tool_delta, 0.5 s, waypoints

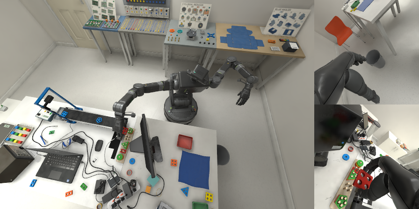R -291 907 256, 0 100 1, -28 1 -96, 47, tips 15 14 125, 23 77 126, 7 77 126, -10 43 56, -22 42 51. L 795 1090 625, 0 100 -1, 38 0 93, 96, tips 15 12 123, 21 -106 124, 4 -106 125, -13 -107 122, -28 -104 102. Base. Camera 1163, -3 88 47, 100 3 0

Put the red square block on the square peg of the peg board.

R479513622499500498485t501517498i499492499m500492498r500500500l500500500 L500500500500500500500 B500500500
